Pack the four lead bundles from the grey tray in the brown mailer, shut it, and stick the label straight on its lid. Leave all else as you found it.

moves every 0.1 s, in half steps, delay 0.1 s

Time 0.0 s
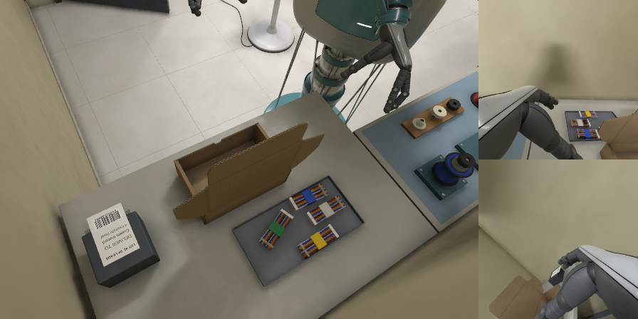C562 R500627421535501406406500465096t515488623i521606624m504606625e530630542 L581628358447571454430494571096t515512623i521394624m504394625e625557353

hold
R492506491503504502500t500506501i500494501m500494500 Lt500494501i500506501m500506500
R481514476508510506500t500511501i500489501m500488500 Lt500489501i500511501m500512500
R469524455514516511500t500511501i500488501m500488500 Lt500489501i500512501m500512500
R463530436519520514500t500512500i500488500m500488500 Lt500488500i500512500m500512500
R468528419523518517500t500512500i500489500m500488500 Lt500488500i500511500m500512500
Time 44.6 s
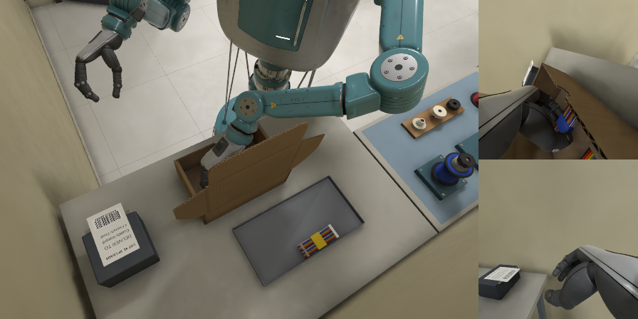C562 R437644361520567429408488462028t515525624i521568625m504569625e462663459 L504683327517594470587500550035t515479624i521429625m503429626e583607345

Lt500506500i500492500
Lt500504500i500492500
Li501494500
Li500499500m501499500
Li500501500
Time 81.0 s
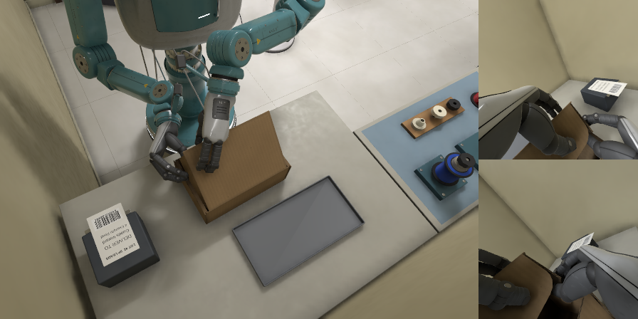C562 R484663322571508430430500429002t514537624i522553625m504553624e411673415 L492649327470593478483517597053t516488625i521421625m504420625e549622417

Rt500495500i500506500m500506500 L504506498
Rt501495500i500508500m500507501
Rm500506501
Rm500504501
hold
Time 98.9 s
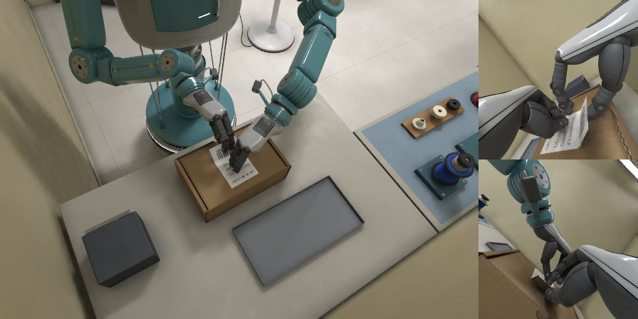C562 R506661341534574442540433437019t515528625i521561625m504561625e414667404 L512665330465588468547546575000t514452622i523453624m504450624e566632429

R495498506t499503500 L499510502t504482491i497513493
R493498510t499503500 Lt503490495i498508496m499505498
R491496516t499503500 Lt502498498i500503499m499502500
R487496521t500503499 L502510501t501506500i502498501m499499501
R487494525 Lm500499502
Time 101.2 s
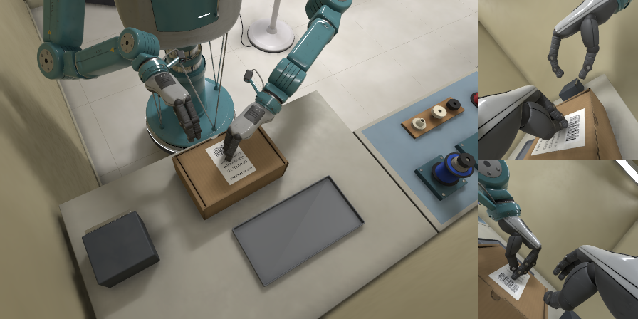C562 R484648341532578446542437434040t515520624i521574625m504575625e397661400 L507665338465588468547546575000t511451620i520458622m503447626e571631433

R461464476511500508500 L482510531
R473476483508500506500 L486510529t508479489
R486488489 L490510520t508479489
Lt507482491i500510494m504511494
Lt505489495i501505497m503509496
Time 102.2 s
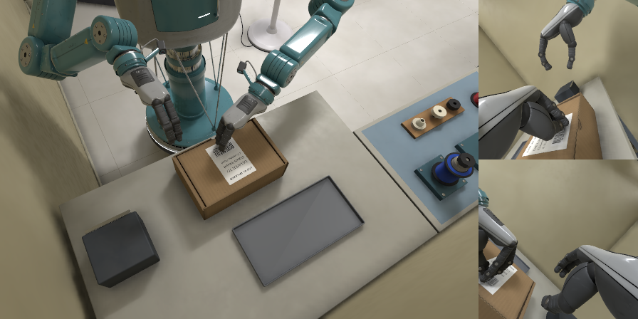C562 R476641336528583452544444430049t515515624i521579625m504579625e391653393 L503665344465588469548545575000t512453621i522454624m503448626e574632436

L531438523t500513502i502488503m499493500e536466519
L552436538t500521502i502479503m500486500e550466537
L568440550t500521502i501480502m500485500e561466552
L574446555t501514501i500484501m501488500e561468562
L575450553i499493499e554470565
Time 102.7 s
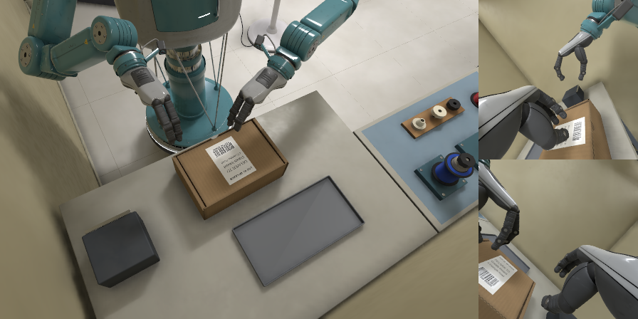C562 R476641336528583452544444430049t515515624i521579625m504579625e391653393 L515650353465588469547545576023t512473623i524434628m502434626e584624442

L564458547t502502500m501497499e542474558
L548470536i498500498
L529482521
Lt501500501i499500499
hold
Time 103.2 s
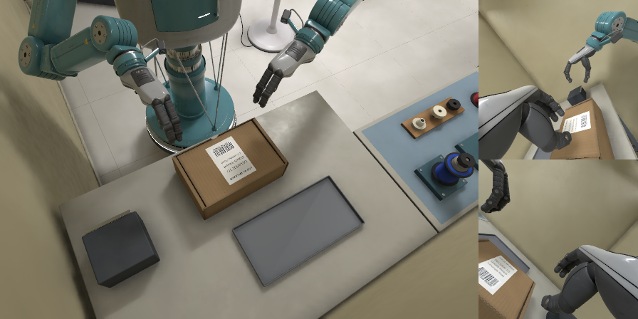C562 R476641336528583452544444430049t515515624i521579625m504579625e391653393 L527641362465588469547545575031t514476623i522430626m504430625e593619455

hold
L500500500t501499500i499500500m501501500
hold
hold
hold
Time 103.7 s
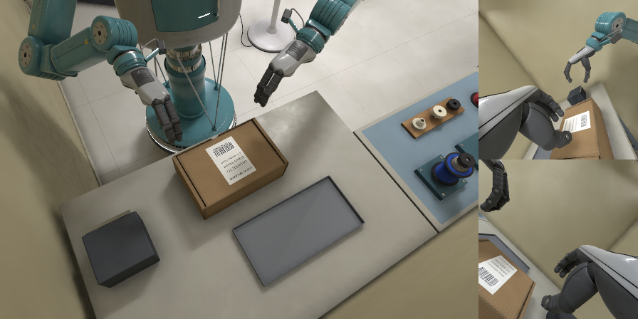C562 R476641336528583452544444430049t515515624i521579625m504579625e391653393 L527641362465588469548545576030t515476624i521431626m504431625e594619456

hold
hold
hold
hold
hold
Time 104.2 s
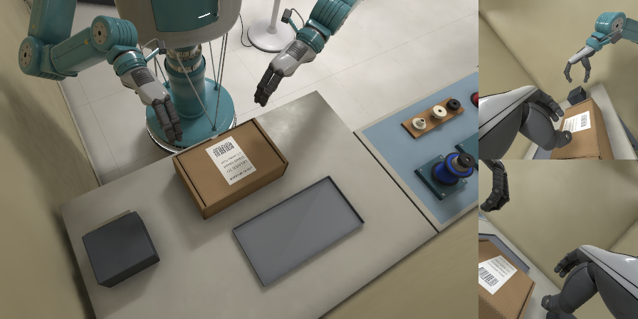C562 R476641336528583452544444430049t515515624i521579625m504579625e391653393 L527641362465588469548545576030t515476624i521431626m505431625e594619456

done
